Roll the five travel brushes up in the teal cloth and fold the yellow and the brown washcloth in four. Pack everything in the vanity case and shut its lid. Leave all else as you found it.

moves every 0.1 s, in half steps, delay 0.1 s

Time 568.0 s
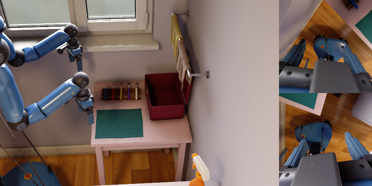C541 R434800555501600500556500417094e368767518 L406800661500600501556501417094e338759624

hold
B501501498
B505503492
L500500500 B511505484
B517507476
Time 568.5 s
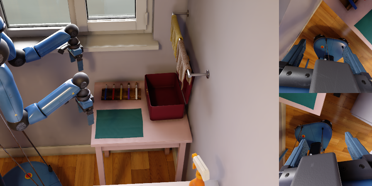C541 R434800554501600500554500416094e368767518 L408800660500600501555501416094e339759624

B522510469
B526512463
B529513457
B532514453
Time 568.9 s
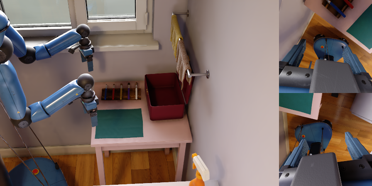C541 R441800552501600500545500411094e370767522 L426800660500600501546501411094e351759631

B534515450
B536515448
B536515446
B536515447
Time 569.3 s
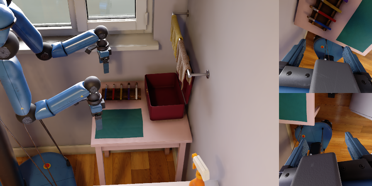C541 R449800547501600500531500405094e374767528 L451800656500600501531501405094e372759638

B535515449
B533515452
B530513456
B526512462
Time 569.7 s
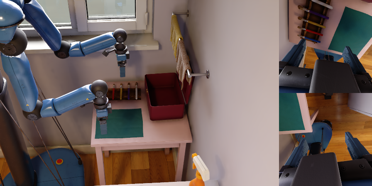C541 R457800541500600500516500401094e380767534 L475800648500600501516501401094e395759643

B522510468
B517508474
B512505481
B506503490
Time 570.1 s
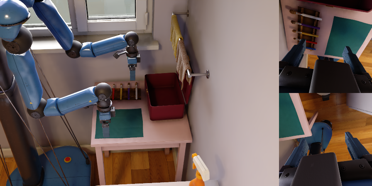C541 R461800536500600500506500400094e384767537 L489800641500600501507501400094e410759643

hold
hold
hold
hold
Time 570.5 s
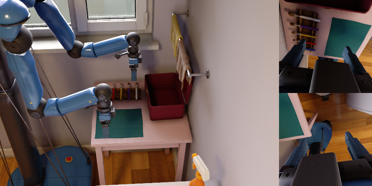C541 R460800535500600500505500400094e385767537 L490800640500600501506501400094e413759643

hold
hold
hold
hold
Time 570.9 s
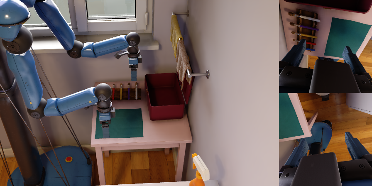C541 R461800536500600500505500400094e384767537 L490800640500600501506501400094e413759643

hold
R498502501 L498500501
R500510500e500510500 L500510500e500510500
R500524500e500526500 L500524500e500526500
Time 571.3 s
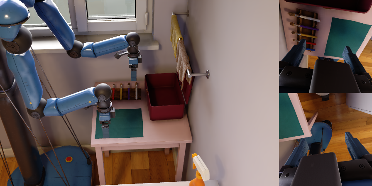C541 R460801536501600500505500400094e384767537 L490800640500600501506501400094e413759643

R500536500e500538500 L500538500e500538500
R500546500e498542501 L500548500e498542501
R500550500e498542501 L500550500e498542501
R500546500e498542501 L500546500e500542500
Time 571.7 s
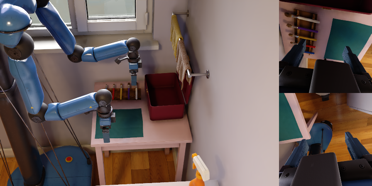C541 R461810536500600500505500400094e384774537 L490810640500600501506501400094e412767643

R500540500e500542500 L500540500e500542500
R500542500e500542500 L500540500e500542500
R500540500e500542500 L500540500e500542500
R500540500e500542500 L500540500e500542500
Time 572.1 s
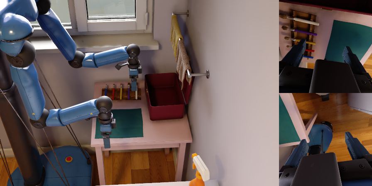C541 R461820536500600500505500400094e384784537 L490820640500600501506501400094e412776643

R500540500e500542500 L500540500e500542500
R500540500e500542500 L500540500e500542500
R500538500e500542500 L500540500e500542500
R500532500e502542499 L500532500e500540500
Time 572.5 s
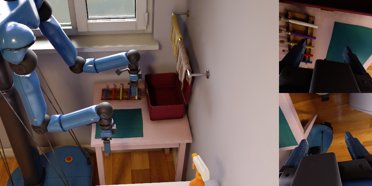C541 R461829536500600500505500400094e384793537 L490829640500600501506501400094e412785643

R500522500e504534499 L498520501e502534499
L498508501
hold
hold
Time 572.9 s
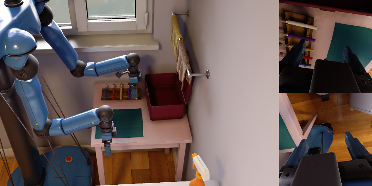C541 R461832536501600500505500400094e385800537 L490832640500600501506501400094e413792643

hold
hold
L500500500500496500500
L501500502499488498493
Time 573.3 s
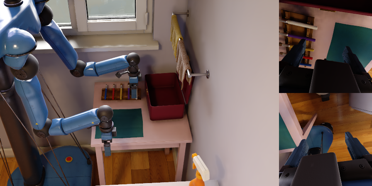C541 R461833536500600500505500400094e385800537 L490833640500600501506501400094e413792643

L501500504499480498500
L500500508498472499488
L501500510497468497500
L499500511497466497485
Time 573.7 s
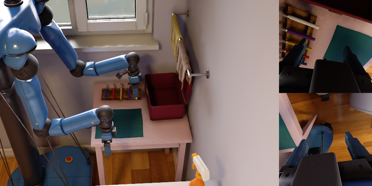C541 R461833536500600500505500400094e385800537 L490833642501600500524499403085e412792644

L499500513498466499500
L500500515499466498494
L502500516499466496500
L500500516497466497495
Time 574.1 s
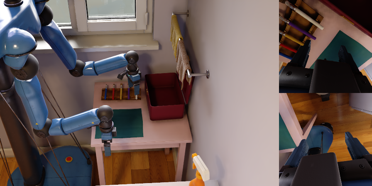C541 R461833536500600500505500400094e385800537 L490833645504600499548497412071e411793645

L500500516497466497500
L501502518499466496495
L501502518499466498500
L501500520498466499495
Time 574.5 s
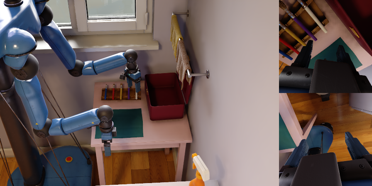C541 R461833536500600500505500400094e385800537 L491833649507600499569494428061e409793646

L502500522497466497500
L501502520499466496494
L501502520499466496500
L500502523498466499495
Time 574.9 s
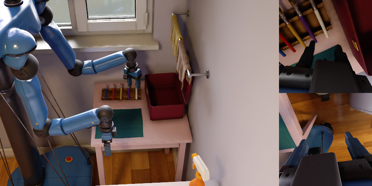C541 R461833536500600500505500400094e385800537 L491833653509600499585492449050e408794647

L500502525498466499500
L502502524499466496495
L502504524499466496500
L500512525497466497497
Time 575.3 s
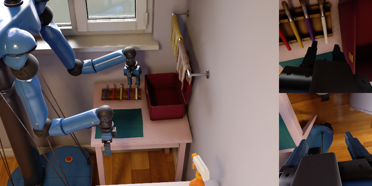C541 R461833536500600500505500400094e385800537 L492834658512599500596489473040e408794649

L502532524495468497500
L505550526495470497500
L504546522498478499500
L502530514499486498500
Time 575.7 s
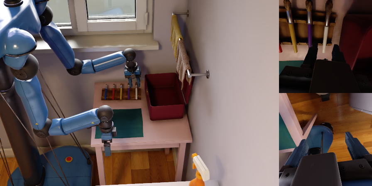C541 R461833536500600500505500400094e385800537 L492842664513599500599487497037e407794650

L502512506
L500502500500498500500
hold
hold
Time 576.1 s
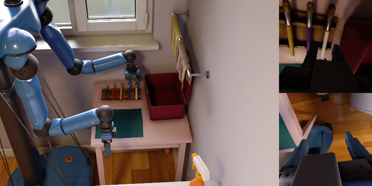C541 R461833536500600500505500400094e385800537 L492844665514599501599486501037e406794651

L501510502500500500497
L503520503500500500495
L505534503
L505542505
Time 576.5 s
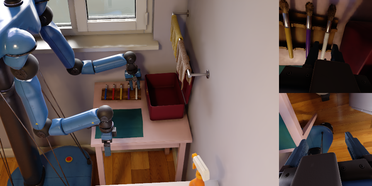C541 R461833536500600500505500400094e385800537 L493848666514599501599486501032e406794651

L505536505
L503524503
L501512502
hold
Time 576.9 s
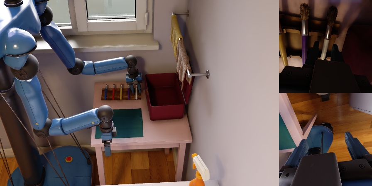C541 R461833536500600500505500400094e385800537 L494855666514599501599486501032e407794651

hold
L499500498502500499468
hold
hold
hold
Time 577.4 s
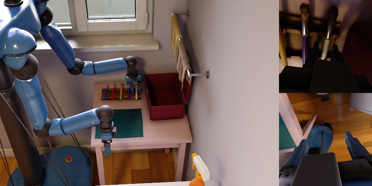C541 R461833536500600500505500400094e385800537 L494855666514599501599486501032e407794651

hold
hold
hold
hold
L500484500
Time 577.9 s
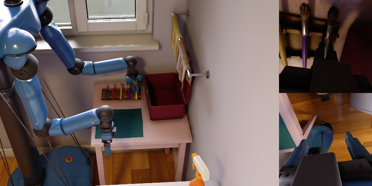C541 R461833536500600500505500400094e385800537 L494855666514599501599486501010e407794651

L498466501
L494450502498502501500
L489442497
L485454481498498501500
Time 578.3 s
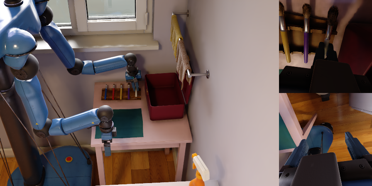C541 R461833536500600500505500400094e385800537 L493848666514599501599486501010e407794651

L479474460
L472484435500496500500
L465488414500496500500
L462492405498496501500
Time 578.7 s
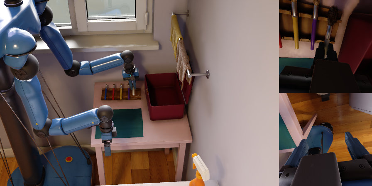C541 R461833536500600500505500400094e385800537 L489841658514599501599486503010e402796648

L462494403498496501500
L462498411
L460504420
L456510421
